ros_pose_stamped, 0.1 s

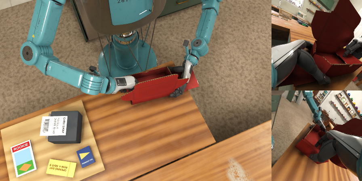R 445 -133 48, 3 17 -98, 13 98 18, 21, tips 15 22 124, 15 72 126, 6 44 74. L 465 37 15, -9 -92 -37, -99 12 -4, 96, tips 16 20 119, 21 -114 118, 4 -112 122. Base. Camera 784 -237 930, -34 13 -93, 37 93 -1
right_pose: {position: {x: 0.4454, y: -0.1330, z: 0.0485}, orientation: {x: 0.065, y: 0.994, z: 0.088, w: 0.007}}
right_gripper: {position: 0.0208}
right_thumb: {thumb_x: 0.0153, thumb_y: 0.0222, thumb_z: 0.1242}
right_index: {index_x: 0.0154, index_y: 0.0723, index_z: 0.1256}
right_middle: {middle_x: 0.0062, middle_y: 0.0436, middle_z: 0.0740}
left_pose: {position: {x: 0.4654, y: 0.0372, z: 0.0153}, orientation: {x: 0.542, y: -0.626, z: 0.385, w: 0.407}}
left_gripper: {position: 0.0960}
left_thumb: {thumb_x: 0.0156, thumb_y: 0.0196, thumb_z: 0.1186}
left_index: {index_x: 0.0212, index_y: -0.1143, index_z: 0.1182}
left_middle: {middle_x: 0.0043, middle_y: -0.1116, middle_z: 0.1216}
base: {forward: 0.0000, left: 0.0000, turn_left: 0.000}

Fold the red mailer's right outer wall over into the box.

right_pose: {position: {x: 0.4451, y: -0.1307, z: 0.0443}, orientation: {x: 0.065, y: 0.997, z: 0.036, w: 0.001}}
right_gripper: {position: 0.0220}
right_thumb: {thumb_x: 0.0154, thumb_y: 0.0214, thumb_z: 0.1243}
right_index: {index_x: 0.0147, index_y: 0.0740, index_z: 0.1256}
right_middle: {middle_x: 0.0056, middle_y: 0.0435, middle_z: 0.0739}
left_pose: {position: {x: 0.4655, y: 0.0374, z: 0.0153}, orientation: {x: 0.543, y: -0.626, z: 0.384, w: 0.408}}
left_thumb: {thumb_x: 0.0156, thumb_y: 0.0072, thumb_z: 0.1225}
left_index: {index_x: 0.0206, index_y: -0.1056, index_z: 0.1214}
left_middle: {middle_x: 0.0041, middle_y: -0.1046, middle_z: 0.1229}
base: {forward: -0.0001, left: 0.0000, turn_left: 0.000}
